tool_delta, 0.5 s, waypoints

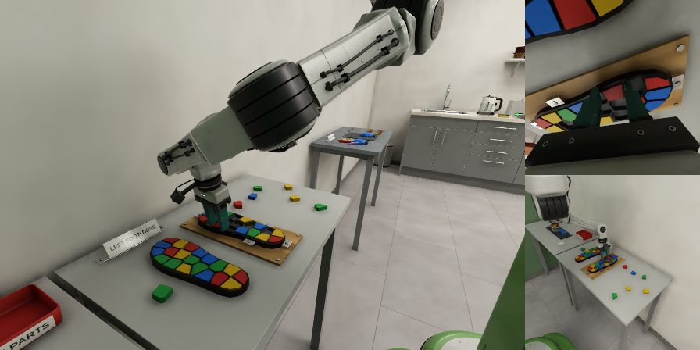R -114 377 650, 13 98 16, -76 0 65, 39. Base. Camera 414, 1 33 94, 100 -3 0

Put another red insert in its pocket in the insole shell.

R504497480500500499503 B500500500
